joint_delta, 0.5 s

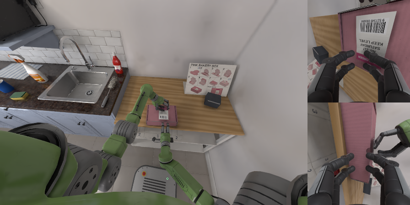R joints -50 -43 44 72 -67 -48 106, 447 -15 852, 94 11 -33, 33 3 94, 27, tips 18 -18 147, 18 25 146, -18 25 146, -18 -17 146. L joints -6 8 51 34 65 -100 -46, 593 0 899, 9 -57 -82, -12 81 -57, 21, tips 18 19 146, 18 -18 146, -18 -18 146, -18 19 147. Torso joints 762. Base. Camera 103 11 1601, 60 10 -80, 17 -99 0

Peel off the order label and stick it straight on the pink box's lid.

R532540460478428554530497t500498500i500494501m500494501r500497501 L492409559548507480526479t500491498i500511496m500511496r500487496 B500500500
